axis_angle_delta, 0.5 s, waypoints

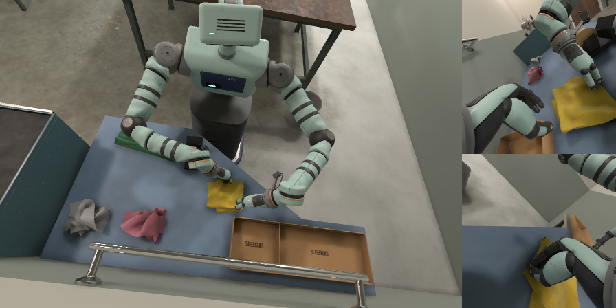R 511 60 14, 0 -1 -100, 11 99 -1, 2, tips 13 34 102, 18 47 104, 4 50 104. L 625 153 99, -3 -15 -99, -34 93 -13, 28, tips 13 -20 104, 18 -60 105, 3 -60 105. Base. Camera 810 32 875, -44 5 -90, -11 99 11

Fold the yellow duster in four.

right position: 0.8 0.2 2.5; rotation: -0.99 0.11 0.00 7.2; gripper: 0.0; thumb: 0.0 0.2 0.0; index: 0.0 -0.2 0.0; middle: 0.0 -0.1 0.1
left position: 0.0 0.0 0.0; gripper: 2.8; thumb: 0.0 0.0 0.0; index: 0.0 0.0 0.0; middle: 0.0 0.0 0.0
